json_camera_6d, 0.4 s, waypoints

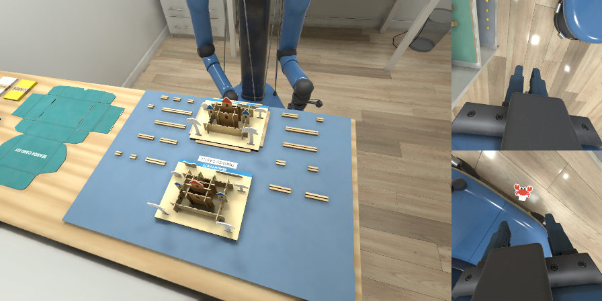R 49 -161 1302, 10 53 85, -85 48 -20, 58. L 345 -143 1060, 9 53 84, 27 -83 49, 15. Base. Camera 1421, -9 -52 -85
{"right": {"position": [0.049, -0.161, 1.302], "rotation": [0.516, 0.700, -0.494, -0.851, 0.484, -0.205], "gripper": 0.058}, "left": {"position": [0.345, -0.143, 1.060], "rotation": [-0.958, -0.184, 0.221, 0.272, -0.830, 0.488], "gripper": 0.015}, "base": [0.000, 0.000, 0.000]}

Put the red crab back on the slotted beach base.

{"right": {"position": [0.068, -0.118, 1.357], "rotation": [0.223, 0.815, -0.535, -0.970, 0.239, -0.040], "gripper": 0.058}, "left": {"position": [0.345, -0.143, 1.060], "rotation": [-0.958, -0.184, 0.221, 0.272, -0.830, 0.487], "gripper": 0.015}, "base": [0.000, 0.000, 0.000]}
